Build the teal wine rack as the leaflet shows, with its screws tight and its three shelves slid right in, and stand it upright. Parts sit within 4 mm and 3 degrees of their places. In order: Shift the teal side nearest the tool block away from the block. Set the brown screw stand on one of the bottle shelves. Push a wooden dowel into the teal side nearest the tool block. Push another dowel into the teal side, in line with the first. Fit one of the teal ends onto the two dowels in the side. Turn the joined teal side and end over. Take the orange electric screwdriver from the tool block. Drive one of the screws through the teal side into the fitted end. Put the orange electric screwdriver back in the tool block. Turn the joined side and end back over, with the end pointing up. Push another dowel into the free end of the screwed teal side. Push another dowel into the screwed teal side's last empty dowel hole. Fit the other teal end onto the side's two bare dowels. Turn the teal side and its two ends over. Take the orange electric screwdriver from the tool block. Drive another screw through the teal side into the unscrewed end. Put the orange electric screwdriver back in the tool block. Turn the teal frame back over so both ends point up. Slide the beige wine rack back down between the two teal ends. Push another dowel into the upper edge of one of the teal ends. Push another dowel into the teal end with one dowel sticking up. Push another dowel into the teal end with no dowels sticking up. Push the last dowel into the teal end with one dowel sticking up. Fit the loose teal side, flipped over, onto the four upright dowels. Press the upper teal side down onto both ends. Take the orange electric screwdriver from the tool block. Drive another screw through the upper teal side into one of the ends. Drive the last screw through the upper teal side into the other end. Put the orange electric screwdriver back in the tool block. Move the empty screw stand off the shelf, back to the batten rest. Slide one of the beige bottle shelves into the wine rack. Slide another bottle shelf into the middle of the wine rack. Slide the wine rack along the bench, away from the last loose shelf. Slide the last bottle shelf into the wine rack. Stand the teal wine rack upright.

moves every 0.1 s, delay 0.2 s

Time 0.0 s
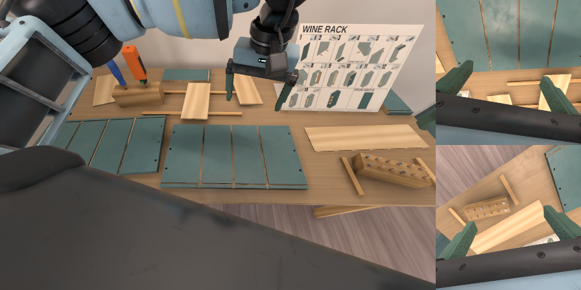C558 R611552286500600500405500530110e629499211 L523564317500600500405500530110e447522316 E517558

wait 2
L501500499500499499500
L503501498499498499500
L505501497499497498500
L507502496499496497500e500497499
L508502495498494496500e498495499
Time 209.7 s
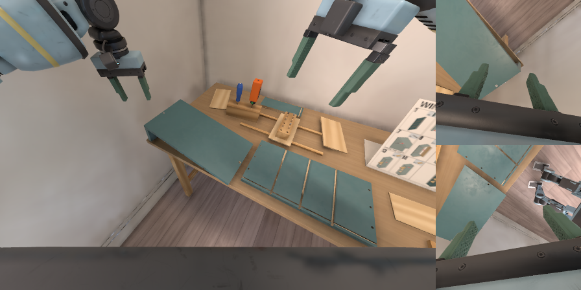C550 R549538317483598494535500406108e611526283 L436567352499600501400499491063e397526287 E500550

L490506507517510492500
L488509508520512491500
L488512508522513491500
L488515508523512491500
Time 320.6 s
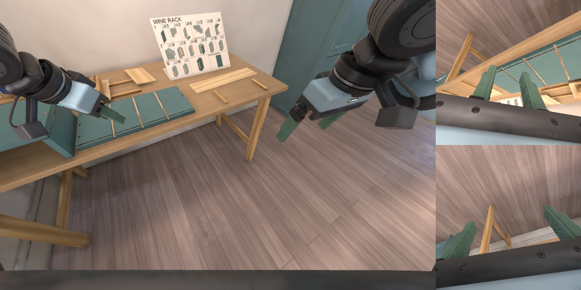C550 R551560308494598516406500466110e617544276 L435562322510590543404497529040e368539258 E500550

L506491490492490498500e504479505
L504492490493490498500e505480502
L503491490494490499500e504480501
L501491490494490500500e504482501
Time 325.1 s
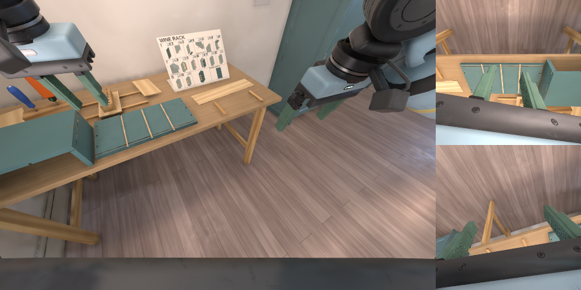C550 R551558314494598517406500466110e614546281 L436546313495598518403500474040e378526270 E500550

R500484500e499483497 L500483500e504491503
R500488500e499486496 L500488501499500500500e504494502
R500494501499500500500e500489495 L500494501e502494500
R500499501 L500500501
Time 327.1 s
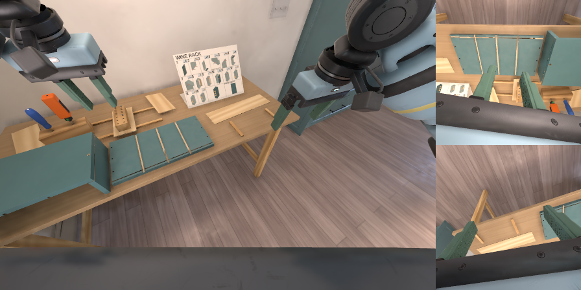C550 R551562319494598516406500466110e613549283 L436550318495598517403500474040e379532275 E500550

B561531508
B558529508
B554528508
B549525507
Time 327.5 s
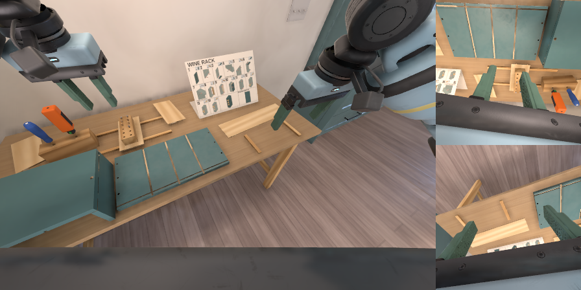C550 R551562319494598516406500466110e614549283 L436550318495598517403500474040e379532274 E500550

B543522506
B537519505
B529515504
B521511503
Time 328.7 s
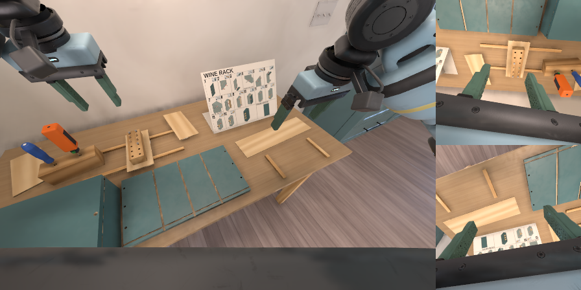C550 R551562319494598516406500466110e614549283 L436550318496598517403500474059e379532275 E500550

L496501500
L490504503500499500500e494497493
L477509506499498499500e486493483
L465513508498497499500e479492475
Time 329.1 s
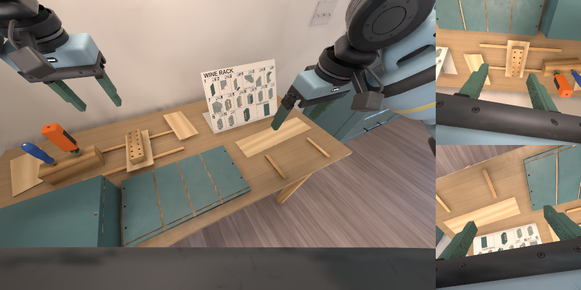C550 R551562319494598516406500466110e613549283 L434551318495599517403500474064e378532273 E500550

L456516510497495498500e479496473
L452517511497495498500e481504475
L451517512498495499500
L452520511497496499500
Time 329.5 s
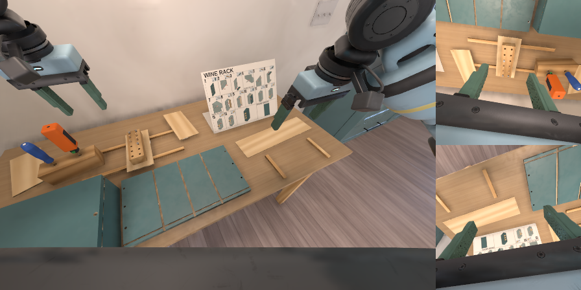C550 R551562319494598517406500466110e614549283 L416557323497599513405501468064e370531263 E500550

L452518511497496499500
L451518511498495499500
L451518511498495500500
L452518511497495500500
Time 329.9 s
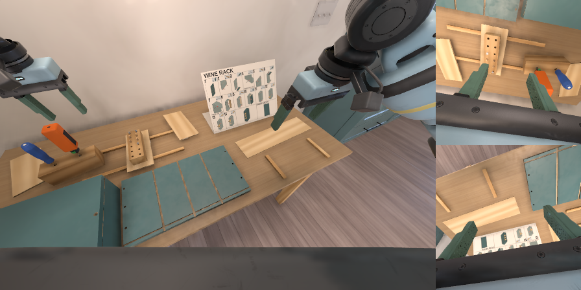C550 R551562319494598516406500466110e614549283 L396565328498600508408502462064e365536257 E500550

L452518512497495499500e499503498
L452518512497495499500e501500501
L453517511498495500500
L456516511498496500500
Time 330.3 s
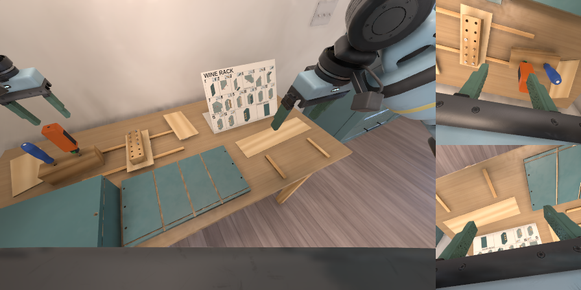C550 R551562319494598516406500466110e614549283 L375573333500600503411501455064e365537257 E500550

L465513509498497500500
L477508506499498500500
L489503503
hold
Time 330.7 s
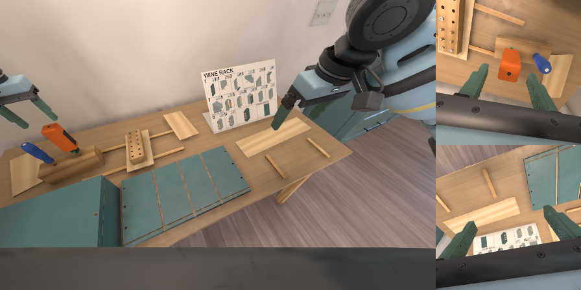C550 R551562319494598516406500466110e614549283 L359579336500600500413500451064e367538260 E500550

L501500501
hold
hold
hold
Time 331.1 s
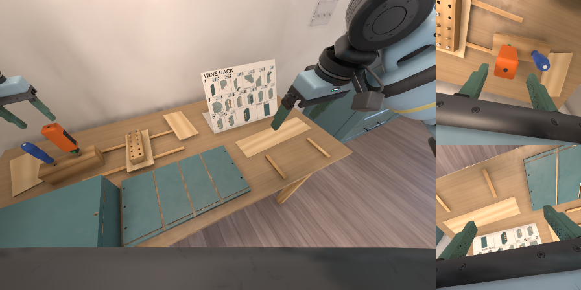C550 R551562319494598516406500466110e614549283 L359579336500600501413500451064e367538261 E500550

L500505502500501500500
L500512504500502500500
L500522506499502500500
L499529505500503500500
L499531504
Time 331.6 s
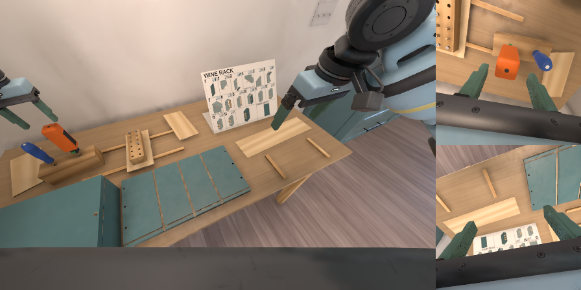C550 R551562319494598516406500466110e614549283 L359582338500600500412500452064e368540262 E500550

L499529501
L500528500
L500526500
L500519500
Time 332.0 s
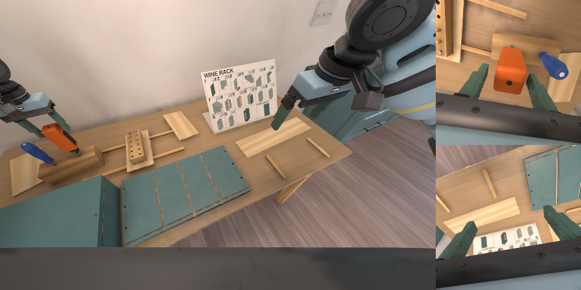C550 R551562319494598516406500466110e614549283 L358595339500600500411500454064e368545262 E500550

L500512500
L500505500
L500502500
hold
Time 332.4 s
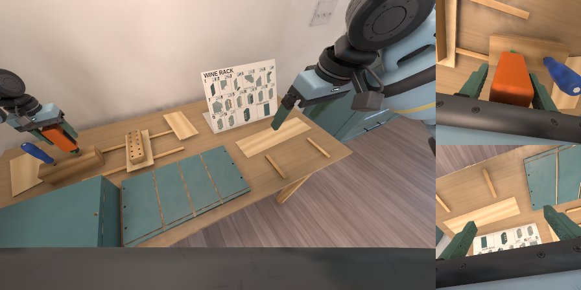C550 R551562319494598516406500466110e614549283 L359603339500600501411500454064e368547262 E500550

hold
L500500500500500500460
L500500500500500500460
L500500500500500500460
L500500500499500500460
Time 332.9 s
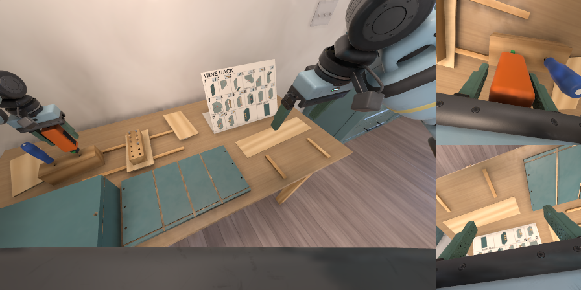C550 R551562319494598516406500466110e614549283 L359603339500600501411500454052e368547262 E500550

L501499501500500500490
L501499500500500500490
L501499500500500500490
Le500496500
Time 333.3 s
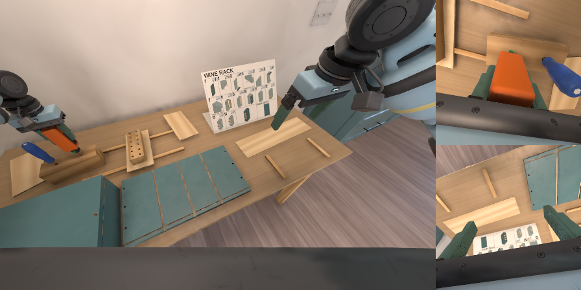C550 R551562319494598516406500466110e614549283 L358603339500600500411500454042e368547262 E500550

hold
L500499500
hold
hold
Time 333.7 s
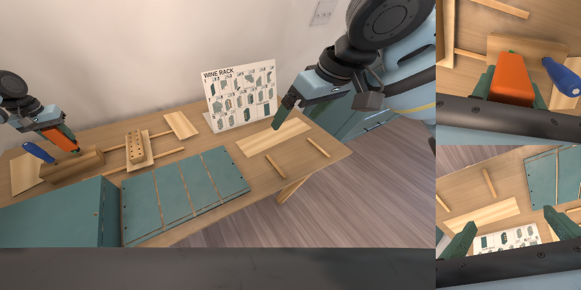C550 R551561319494598516406500466110e614549283 L359603339499600500411499454042e368546262 E500550

hold
hold
L500498500
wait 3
L500494500
L501488500
L501479500
L500471500
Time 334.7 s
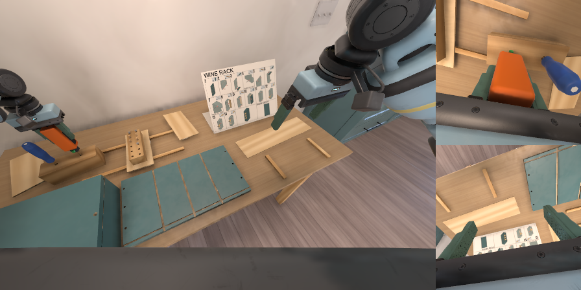C550 R551561319494598516406500466110e614549283 L359601339500600500411499454042e368545262 E500550

L500467499
L501466499
L501467500
L500470500
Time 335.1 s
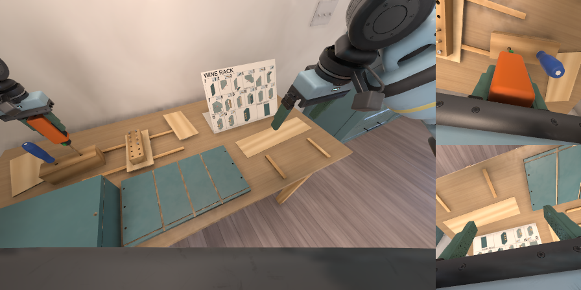C550 R551561319494598516406500466110e614549283 L359588339500600500411500454042e368541262 E500550

L500477500
L500485500
L501493500
hold
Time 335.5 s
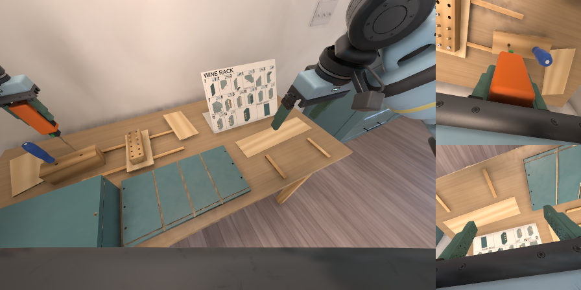C550 R551561319494598516406500466110e614549283 L359578339499600500411500454042e370538264 E500550

hold
hold
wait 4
L506499501500501500500
L515499504501503500500e500497500
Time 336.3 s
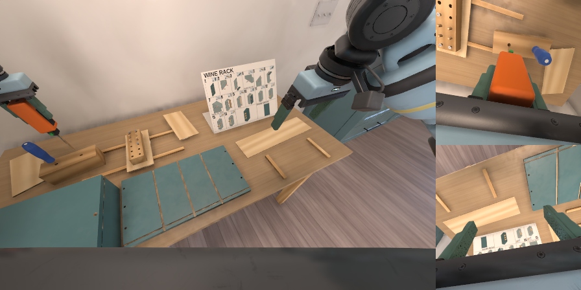C550 R551561319494598516406500466110e614549283 L359578339499600500411499454042e370538264 E500550

L529498509501505500500
L540497512500506500500
L548498515500507500500
L550500516501508500500
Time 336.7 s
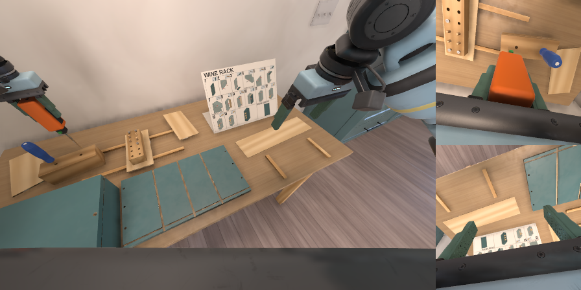C550 R551561319494598516406500466110e614549283 L370577342499600501408500460042e371537266 E500550

L550499515501509500500
L550498515501509500500e516497517
L550498515501508500500e518496518
L549500515501508500500e520498520
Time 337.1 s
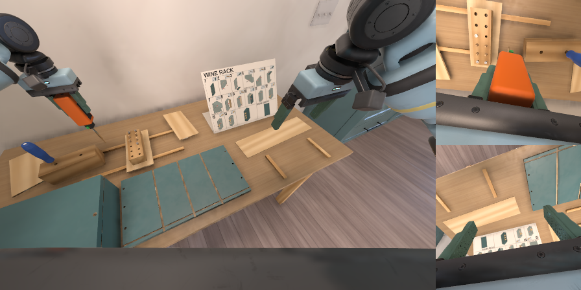C550 R551561319494598516406500466110e614549283 L391577348499600502404500472042e377537273 E500550

L543506513500507500500e519502517
L534510511500505500500e516503513
L520512506500503500500
L508513502500502500500
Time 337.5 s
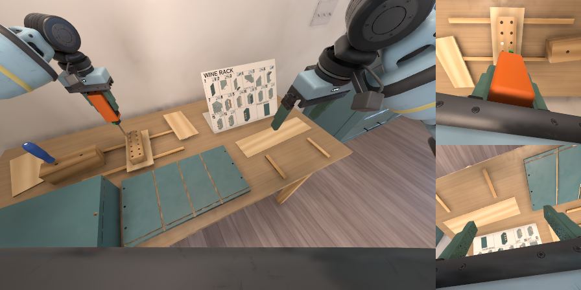C550 R551562319494598516406500466110e613549283 L410580354499600503402500481042e385538281 E500550

L501507500
L500501500
hold
hold
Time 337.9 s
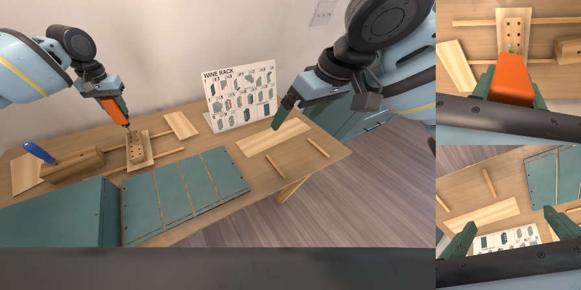C550 R551562319494598516406500466110e614549283 L412584355499600503401500483042e386540281 E500550

L500502500
L500506500
L499508500
L499507500
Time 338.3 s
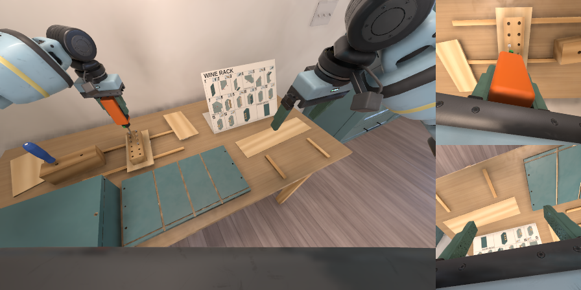C550 R551562319494598516406500466110e614549283 L412585355499600503401500483042e386540282 E500550

L500506500
L500506500
L500505500
L500507499
